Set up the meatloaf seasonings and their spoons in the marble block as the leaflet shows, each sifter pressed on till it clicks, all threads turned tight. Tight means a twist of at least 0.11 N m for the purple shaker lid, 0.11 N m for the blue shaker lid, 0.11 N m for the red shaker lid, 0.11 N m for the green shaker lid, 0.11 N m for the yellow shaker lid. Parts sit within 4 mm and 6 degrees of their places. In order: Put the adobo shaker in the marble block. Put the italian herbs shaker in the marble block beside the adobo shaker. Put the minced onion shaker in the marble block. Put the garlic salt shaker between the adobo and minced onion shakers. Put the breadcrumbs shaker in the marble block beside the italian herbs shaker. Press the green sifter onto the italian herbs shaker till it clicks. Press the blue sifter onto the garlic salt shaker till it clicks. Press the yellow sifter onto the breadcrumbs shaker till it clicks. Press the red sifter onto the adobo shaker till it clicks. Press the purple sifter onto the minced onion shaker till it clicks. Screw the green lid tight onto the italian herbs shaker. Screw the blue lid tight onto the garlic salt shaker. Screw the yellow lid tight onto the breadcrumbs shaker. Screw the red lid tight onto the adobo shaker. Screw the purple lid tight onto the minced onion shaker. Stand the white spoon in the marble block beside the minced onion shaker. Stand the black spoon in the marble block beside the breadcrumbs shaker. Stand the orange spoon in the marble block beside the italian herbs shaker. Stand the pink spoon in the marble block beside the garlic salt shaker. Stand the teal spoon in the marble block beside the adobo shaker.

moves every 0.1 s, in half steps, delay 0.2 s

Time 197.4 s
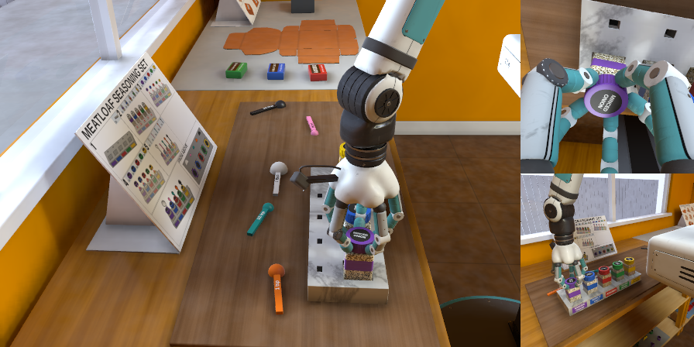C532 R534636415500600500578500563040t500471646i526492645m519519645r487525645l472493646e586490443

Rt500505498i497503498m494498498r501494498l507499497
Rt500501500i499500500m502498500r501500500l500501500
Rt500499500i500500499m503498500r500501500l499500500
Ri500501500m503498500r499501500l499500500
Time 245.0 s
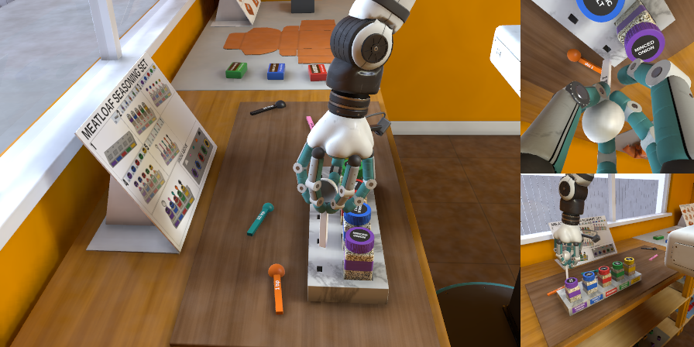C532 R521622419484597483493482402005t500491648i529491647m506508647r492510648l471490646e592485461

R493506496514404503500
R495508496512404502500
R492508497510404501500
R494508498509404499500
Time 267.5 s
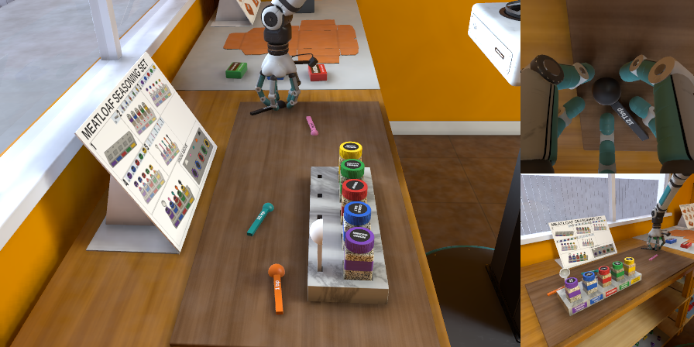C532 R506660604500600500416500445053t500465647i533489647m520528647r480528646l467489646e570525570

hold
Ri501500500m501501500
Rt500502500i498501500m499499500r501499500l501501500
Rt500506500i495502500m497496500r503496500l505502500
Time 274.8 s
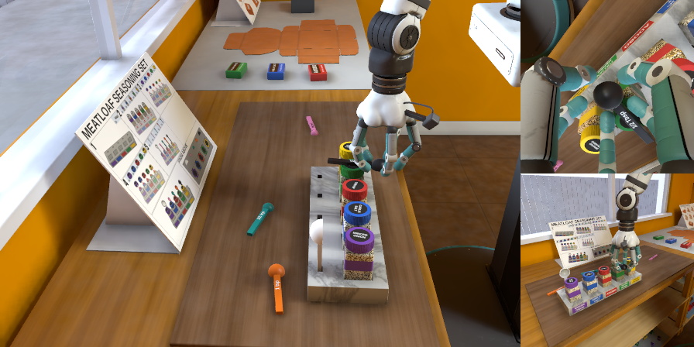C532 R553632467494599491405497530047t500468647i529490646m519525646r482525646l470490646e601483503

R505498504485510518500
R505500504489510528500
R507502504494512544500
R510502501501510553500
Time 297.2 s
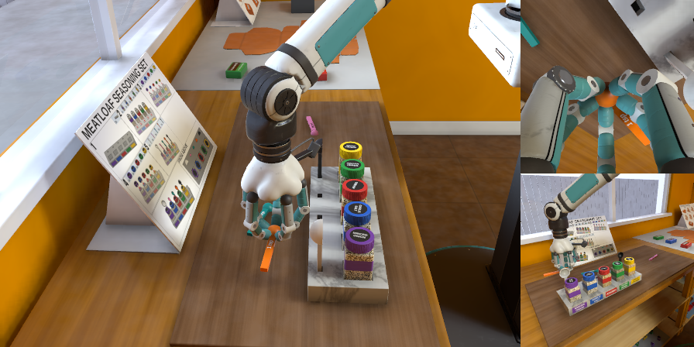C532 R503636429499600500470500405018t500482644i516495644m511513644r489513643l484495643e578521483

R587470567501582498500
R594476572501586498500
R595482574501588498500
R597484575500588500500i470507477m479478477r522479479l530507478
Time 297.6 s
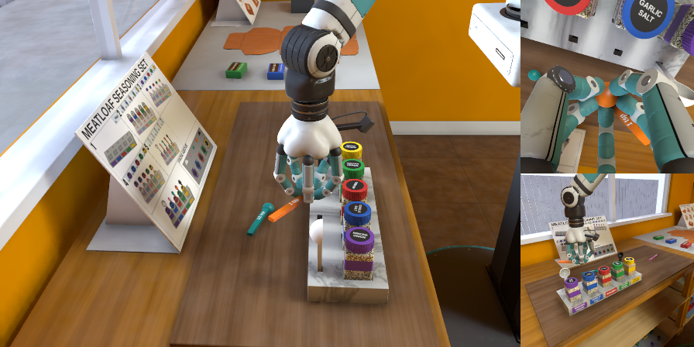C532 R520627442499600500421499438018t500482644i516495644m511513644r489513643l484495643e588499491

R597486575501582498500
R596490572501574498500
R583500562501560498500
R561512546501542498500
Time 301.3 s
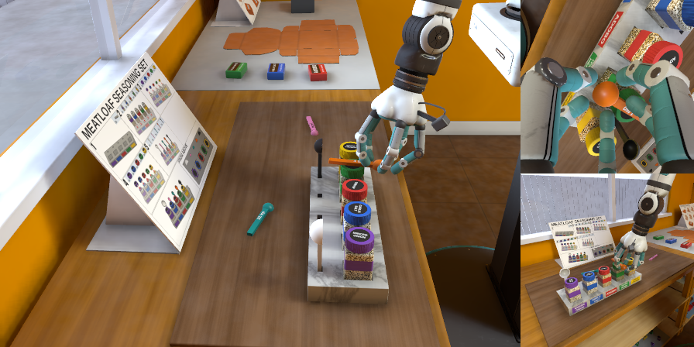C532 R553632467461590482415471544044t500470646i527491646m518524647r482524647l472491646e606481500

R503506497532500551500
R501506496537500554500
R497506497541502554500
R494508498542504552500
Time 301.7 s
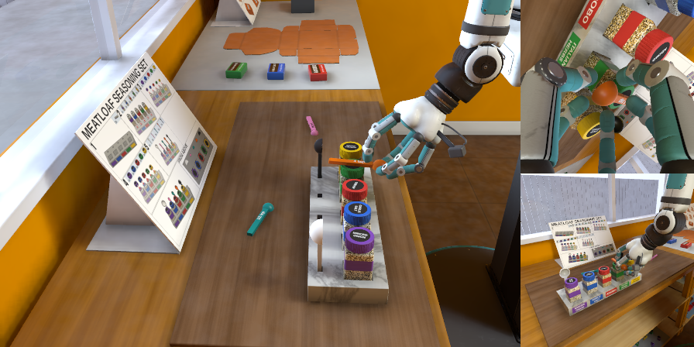C532 R552633467429570499434434535044t500470646i527491646m518524647r482524647l472491646e609491481

R490508499540510551500
R487506500537514548500
R494504500523510531500
hold
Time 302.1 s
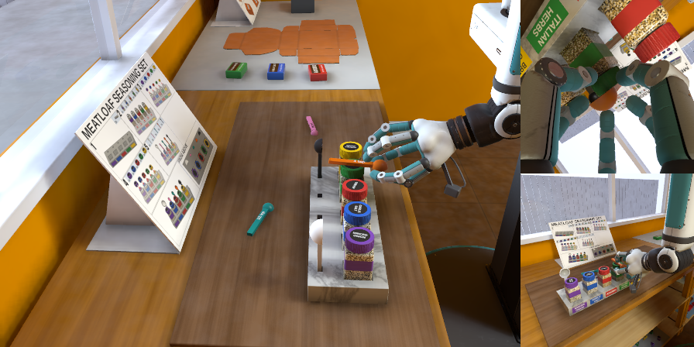C532 R549633468409536520466407512044t500470646i527491646m518524647r482524647l472491646e610512461

hold
R499498502
hold
Rt500503500i498501500m498497500r502497500l503501500
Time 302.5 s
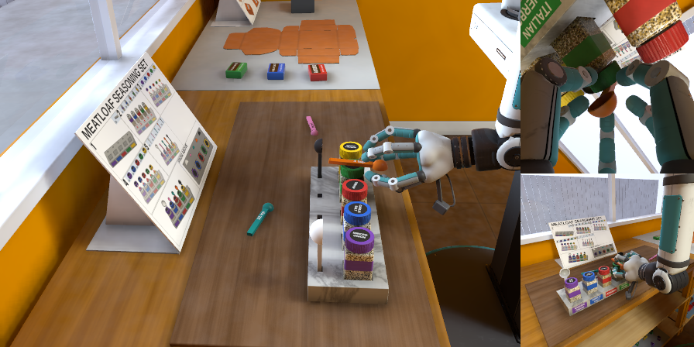C532 R549633468407526525475403507044t500470646i527491646m518524647r482524647l472491646e610516459

R497500501t500504500i497501500m497496500r503496500l504501500
R497500501498500499500m497496500r503496500l504501500
Rt500504500i496501500m497496500r503496500l504501500
Rt500504501m497496500r503496500l504501501
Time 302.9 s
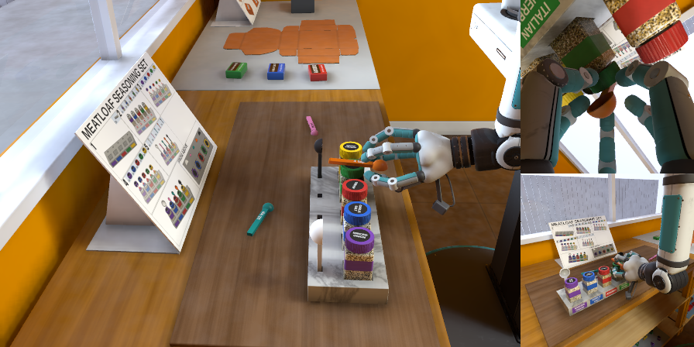C532 R548634468407526525475403507038t500473646i526491646m516521647r484522647l474492646e610516459

Rt500504501i496501501m497496500r503496500l504501501
Rt500505500i496501501m497496500r503495500l505502500
Rt500506500i496502501m497496500r503495500l506502500
Rt500506500i494502500m496496500r504495500l506502500
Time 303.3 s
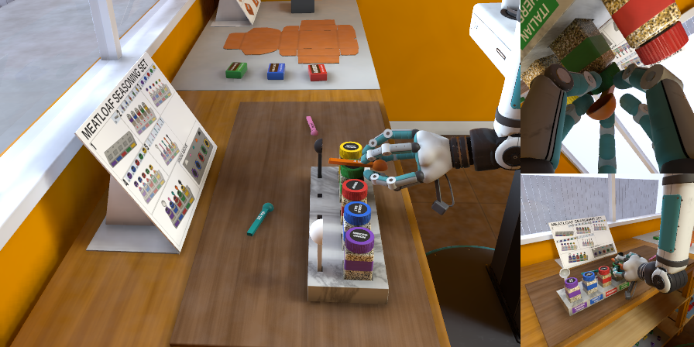C532 R548634468407526525475404507028t500477647i522492647m513517647r487517647l478493647e610516459

Rt500505500i494502500m496496500r504495500l506502500
Rt500506499i494502499m496495499r504495499l506502499
Rt500506499i494502499m497495499r504495499l507502499
Rt500505500i494502500m497495500r504495500l506502500
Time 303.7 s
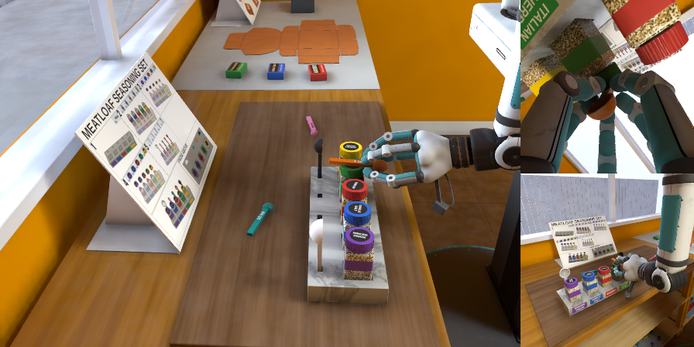C532 R548634468407526525475404507014t500484647i516495647m509513647r491512647l485495647e610516459

Rt500499500i499500500m498498500r500499500l501500500
Rt500504497i493502495m495494495r504493495l508503495
R499498502t500509493i486504490m492489490r509487489l514505489
Rt500513492i482506488m489485488r512484487l519506487
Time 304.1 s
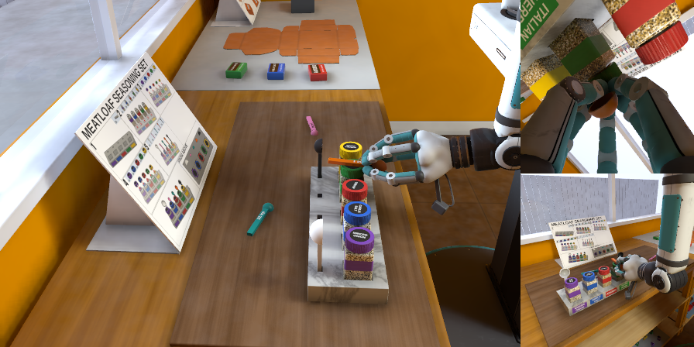C532 R548634468407526525475404507009t500487647i513496648m507510648r493510648l488496648e610515459

Rm490487489r511485488
Rt500511494m490487490l517506489
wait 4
R499500502
hold
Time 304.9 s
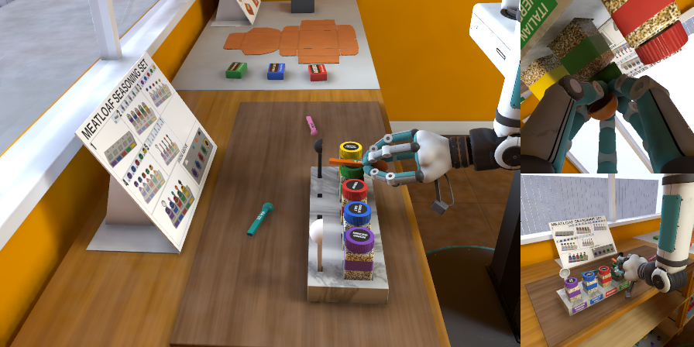C532 R548633468407526525475404507005t500489646i512496646m506508646r494508646l489496646e610515459

hold
hold
R498478506487496487500
R495458509475494473500
R491452514470494465500
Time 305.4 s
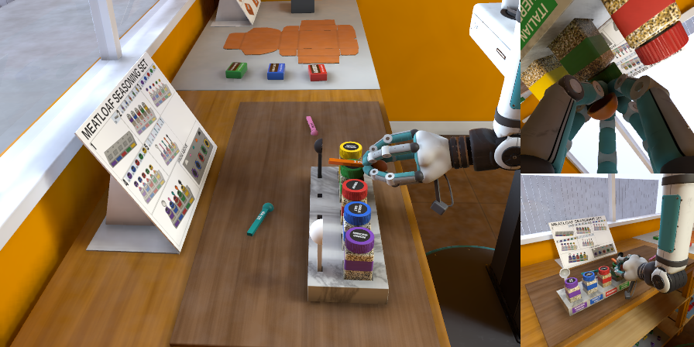C532 R548632468408530523471405510005t500489646i512496646m506508646r494508646l489496646e610512462

R487456515465496461500
R482460515462496458500
R477464518460496455500
R472468520462496451500
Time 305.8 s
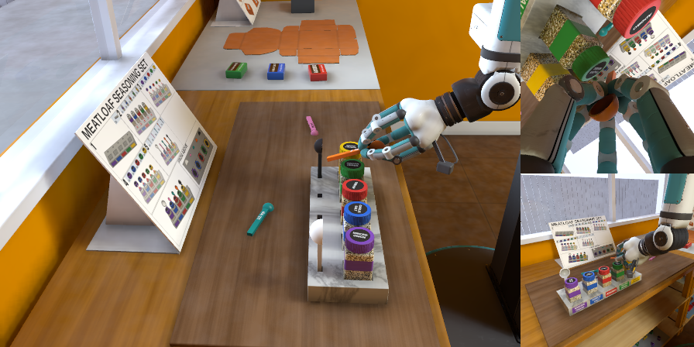C532 R545624470420560507445423532005t500489645i512496646m506508646r494508646l489496646e610487485

R468472521462494449500i483504489r509485489
R464480520471490448500
R460488518482486447500
R458492511489482450500
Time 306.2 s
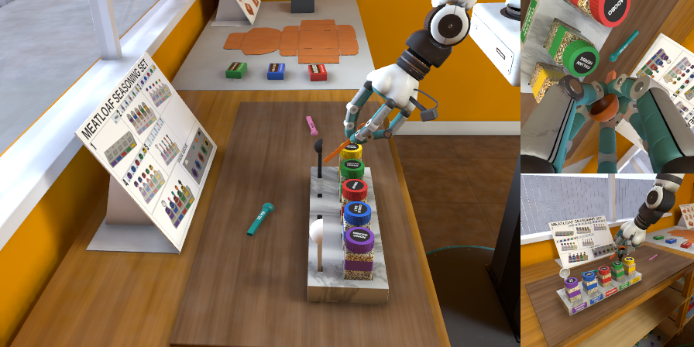C532 R539619474448584485421458545005t500489646i512496646m506508646r494508646l489496646e611476509

R464498507497480459500
R470506507504482463500
R469508498508480465500
R463514492515472461500
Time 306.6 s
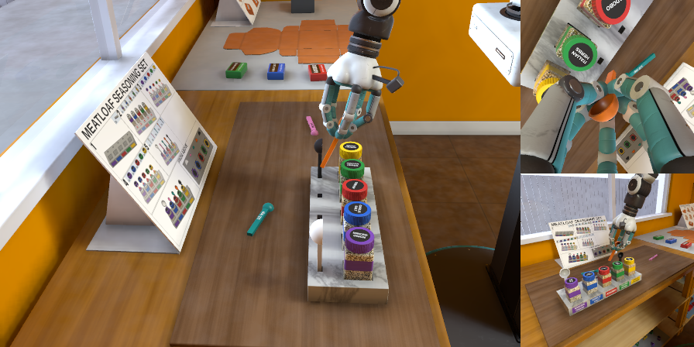C532 R532619475480595477407489534005t500489646i512496646m506508646r494508646l489496646e602479514

R460524487522468459500
R467536485525470464500
R480538485522478473500
R492522491513488487500
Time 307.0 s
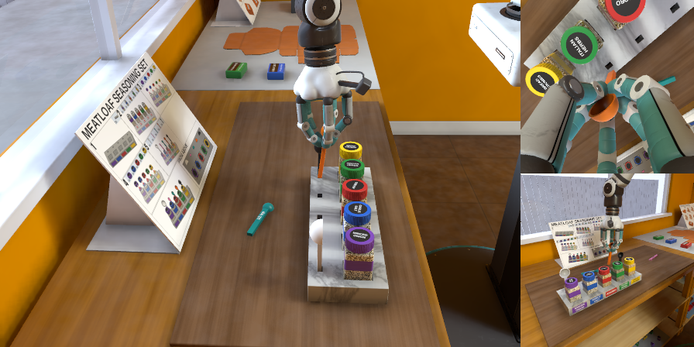C532 R524624473512599491402514513005t500489646i512496646m506508646r494508646l489496646e586493507

hold
hold
R503498503
hold
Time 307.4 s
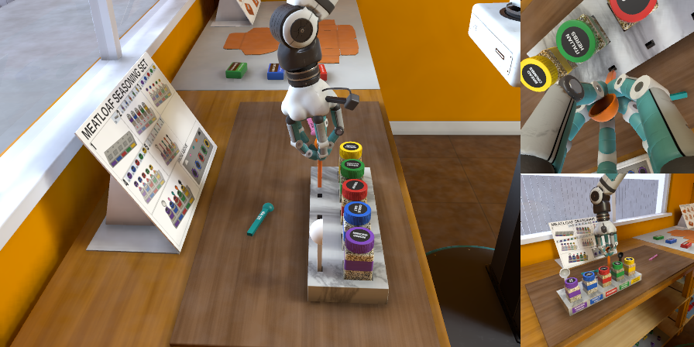C532 R523627472518598497402519509005t500489646i512496646m506508646r494508646l489496646e582498504

R502502501500498500500
R504508499502496501500
R504512499
R504514501
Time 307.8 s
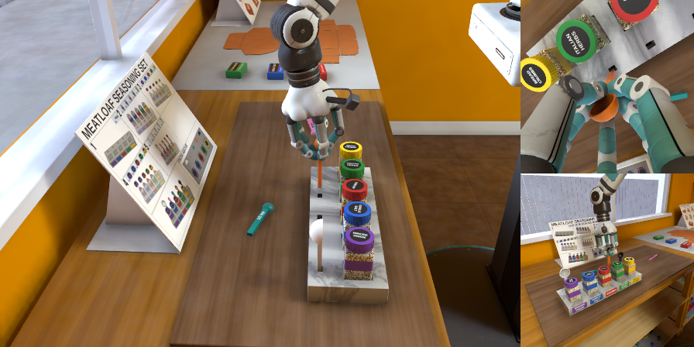C532 R523628472518598498402518507005t500489646i512496646m506508646r494508646l489496646e581499504

R502514501
R502512501
R501510503
R503510503
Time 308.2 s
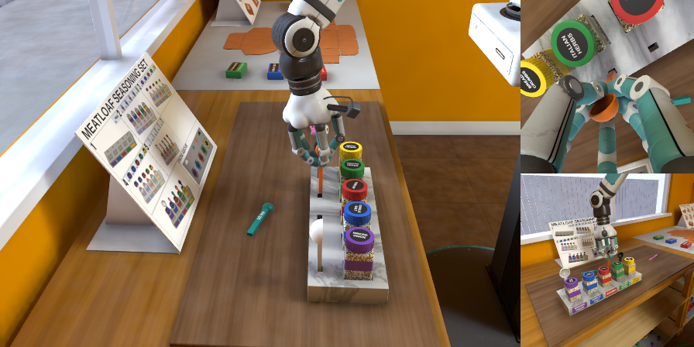C532 R523632471518598498402518507005t500489646i512496646m506508646r494508646l489496646e580500503

R503512503i483503489r510485488l518505488
R502512501
R502508501
R502502501m491488491
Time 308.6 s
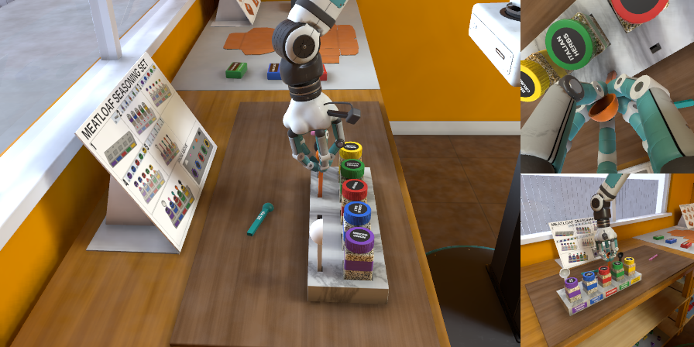C532 R523635472518598498402518507005t500489646i512496646m506508646r494508646l489496646e579502502

hold
hold
R501508503
R501516503
R501520503
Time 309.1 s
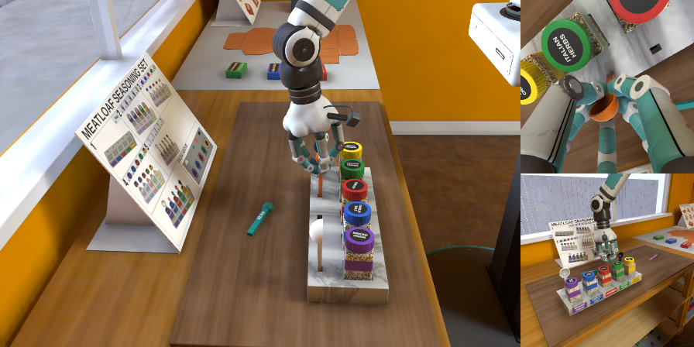C532 R523636471518598498402518507005t500489646i512496646m506508646r494508646l489496646e578503502

R501518503
hold
hold
hold
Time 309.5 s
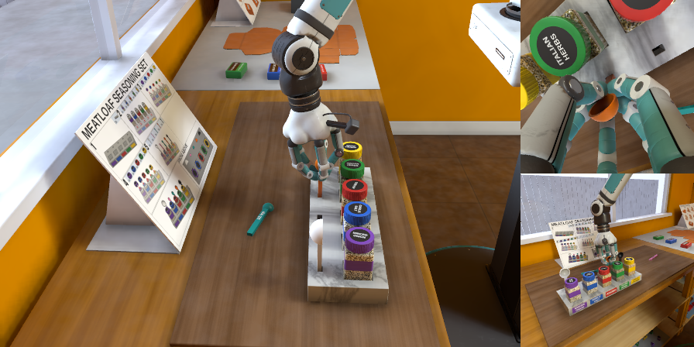C532 R523640472518598498402518507005t500489646i512496646m506508645r494508646l490496646e577505502

R502500501
Rt500496499i503499500m502503500r498503500l497499500
Rt500495500
Rt500495500i503499500l497499500
Rt500494500i503499500m502503500r498503500l497499500
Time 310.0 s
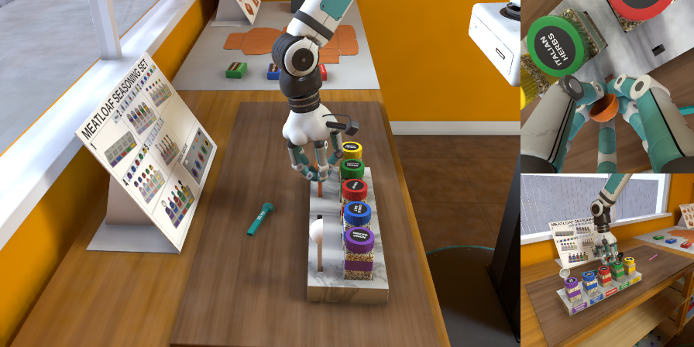C532 R523640472518598498402518507008t500487645i513495646m507509645r493509646l488496646e577505501

Rt500497500i503499500m502503500r498503500l497499500
Rt500498501i503499500m502503500r498503500l497499500
Rt500499501i503499500m502503500r498503500l497499500
Rt500499501i503499500m502503500r498503500l497499500
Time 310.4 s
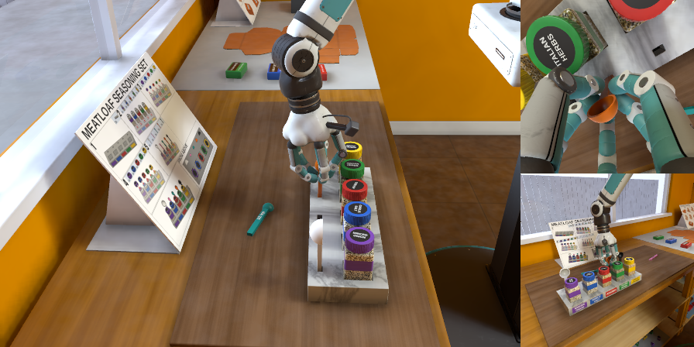C532 R523640472518598498402518507017t500481645i517494646m509513645r491512646l485495646e577505501

Ri503499500m502503500r498503500l497499500
Ri503499500m502503500r498503500l497499500
Ri503499500m502503500r498503500l497499500
Ri503499500m502503500r498503500l497499500
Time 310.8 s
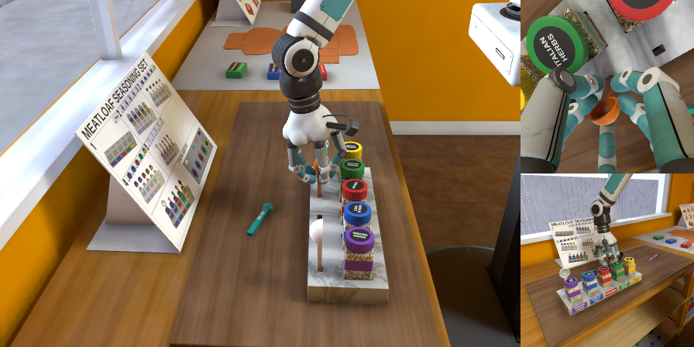C532 R523640472518598498402518507023t500480646i520493646m512516645r489516646l482493646e577505501

Ri504499500m502503500r498503500l497499500
R503496503i504499500m502504500r498503499l497499499
R503480503i505499501m503504501r498503500l497499500
R502462501i505499501m503504501r497504501l496499500
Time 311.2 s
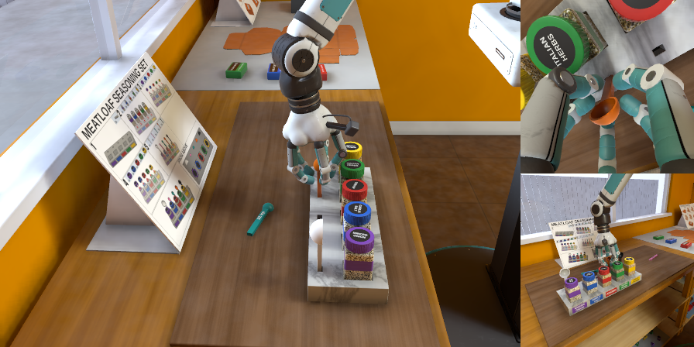C532 R523640472518598498402518507028t500480647i524492645m514519645r486519645l478492646e577505501

R504444501i505498501m503504501r496505501l495499501
R508434501m503504501l495499501
R515432501r497504501l495499501
R519442500
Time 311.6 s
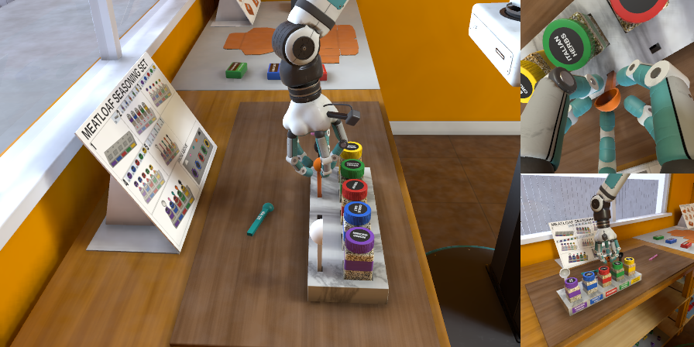C532 R523631472518598498402518507036t500480647i529490647m517524646r483523646l474491646e581499503

R513466500i501500500m501501500l497499500
R506488502
hold
hold
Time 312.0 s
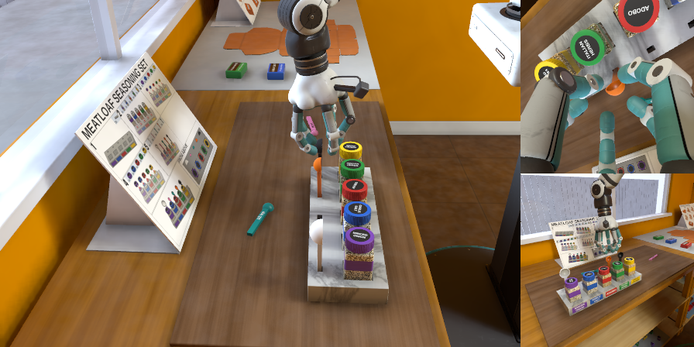C532 R526622471518598498402518507040t500480647i531490647m519526647r481526647l470490646e586494505

R480502504501500503500t500492500i496502500m497497500r503496500l504501500
R456510504500500506500
R434520507499500508500m498497500
R419528509501500511500
